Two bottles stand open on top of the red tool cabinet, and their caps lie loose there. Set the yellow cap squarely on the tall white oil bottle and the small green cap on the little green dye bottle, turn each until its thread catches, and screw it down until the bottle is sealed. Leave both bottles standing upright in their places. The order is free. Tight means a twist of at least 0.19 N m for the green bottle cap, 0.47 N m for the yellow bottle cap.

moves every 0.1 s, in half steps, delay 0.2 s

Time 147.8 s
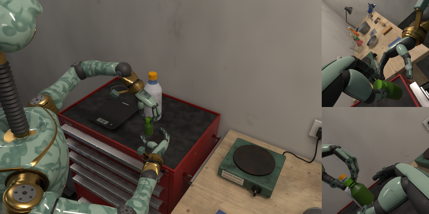C535 R494671450454503589588498547062t513502605i519576605m504576605e478655351 L490660459500600500406500535016t513476604i518447604m504448605e421629493

R505498481 L515548564500478502500t500485496m501508497
L517552572502472502500t501483495i499507498m501509497
R497500494 L519552570504468501500t501481494i499508497m501510496
L518552568504468501500i499509497
L518550566504468501500m501511495
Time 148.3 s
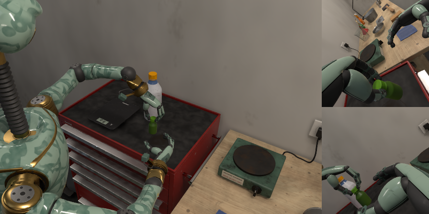C535 R497671444454503589588498547062t513502604i518576605m504576605e479652347 L494671474499600501402499519016t512476604i518447604m503447606e418633494

L518552566504470501500e523522494
L517554564502476500500
L514554554502484500500
L509552541502492500500
L504544520
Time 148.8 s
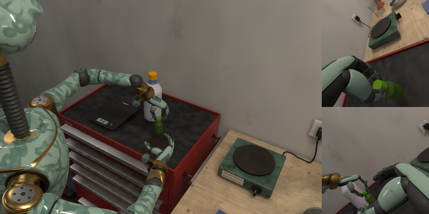C535 R497671443454503589588498547062t513502604i518576605m504576605e479652346 L499684492497600502400497494016t512476604i517448604m503447606e422638493

L500534502
L497522496t501484495i500507498m501510496
L497514494t501487496i500505498m501509496
L497508494
L497506494500498500500
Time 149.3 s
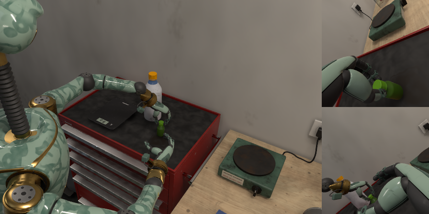C535 R497671443453503588588498547062t513502604i518576605m504576605e479652346 L502697500497600503401497488016t512476604i517448604m504447606e425641492

Li499505499m500508497
Lt501485496m500508497
Lt502483494i499507498m500509496
Lt502481494i499508498
Lt502480493i499509497m501510496
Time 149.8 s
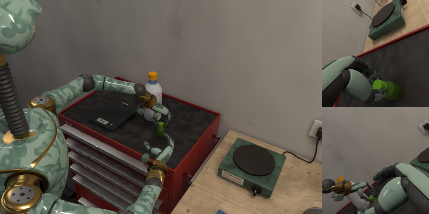C535 R497671443453503588588498547062t513502604i518576605m504576605e479652346 L501698500497600503401497487016t512476604i518448604m504447605e426642492

L495502497
R498500498
hold
hold
hold
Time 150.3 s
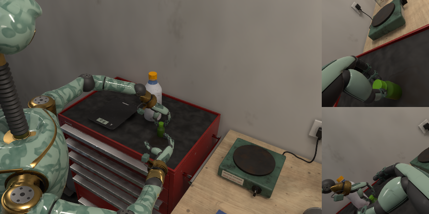C535 R497671443453503588588498547062t513502604i518576605m504576605e479652347 L502698500497600503401498487016t513476604i517448604m504448605e426642492

Lt500490497i500504499m500505498
L495500497t499500500i500501500m500501500
Lt500501500i500498500m500498500
Lt500502500i500497500m500497500
L497500494t500503500i500496500m500496500
L497494494t500507500i500491501m500490500
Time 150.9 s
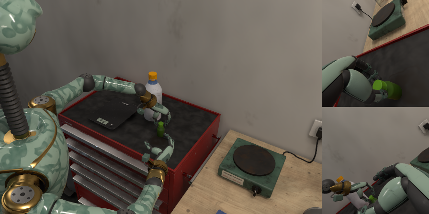C535 R497671444453503588588498547062t513502604i518576605m504576605e479652347 L501698500497600503401497487020t512478605i517446605m504446605e426642492

L497478494t500515500i500483501m500483500
L495462493t500517500i500482501m500482500
L490444488
L483434483m500494500
R495498497e500498512 L470442471e477488508
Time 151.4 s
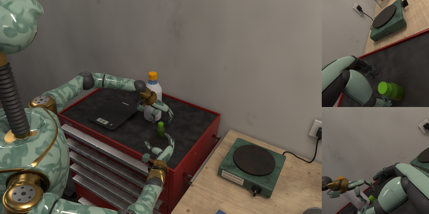C535 R497671444453503588588498547062t513502604i518576605m504576605e479652346 L501693500497600503401497487054t512494605i517427606m504427606e425640492

Re500498510 L458454459
L454464457
L458470459
L470480467
L480488477
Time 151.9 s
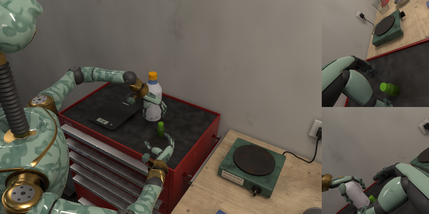C535 R497671444453503588588498547062t513502604i518576605m504576605e479652347 L493680493497600503401498487062t512498605i517424606m504424606e416636495

L488494488
hold
hold
hold
hold
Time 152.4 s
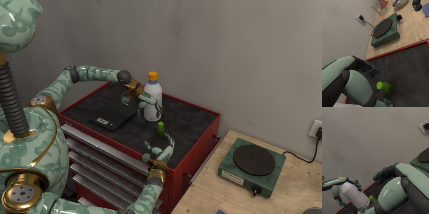C535 R497671444453503588588498547062t513502604i518576605m504576605e479652347 L489677488497600503401497487062t512498605i517424606m504424606e412635496

hold
hold
hold
hold
hold
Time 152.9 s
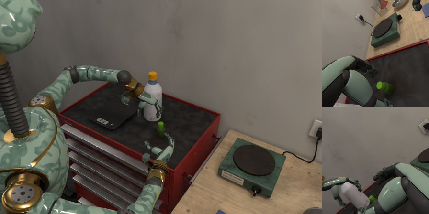C535 R497671444453503588588498547062t513502604i518576605m504576605e479652347 L489677488497600503401497487062t512498605i517424606m504424606e412635496

hold
hold
hold
hold
hold
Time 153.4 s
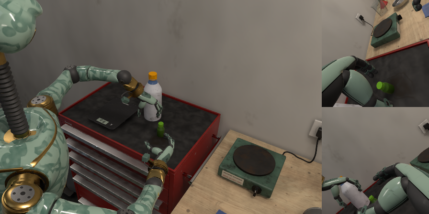C535 R497671444453503588588498547062t513502604i518576605m504576605e479652347 L489677488497600503401497487062t512498605i517424606m504424606e412635496

done
